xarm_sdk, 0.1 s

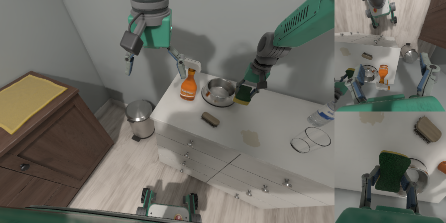R 584 -293 117, 0 0 -100, 32 95 0, 46. L 396 63 336, 0 0 -100, 0 100 0, 116. Base. Head 6 53. Camera 118 6 555, 60 6 -80, 10 -100 0
right.set_servo_cartesian([583.6, -293.4, 116.9, -179.8, -0.2, 161.5])
right.set_gripper_position(338)
left.set_servo_cartesian([396.3, 63.4, 336.1, 179.9, -0.1, 180.0])
left.set_gripper_position(850)
base.move(0.0, 0.0, 0.0)
head.move(5.7, 52.7)

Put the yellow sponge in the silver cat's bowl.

right.set_servo_cartesian([628.4, -265.4, 116.3, -180.1, 0.1, 161.5])
right.set_gripper_position(318)
left.set_servo_cartesian([396.2, 63.6, 336.1, 180.0, -0.1, 180.0])
base.move(0.1, 0.2, 0.0)
head.move(5.7, 52.5)
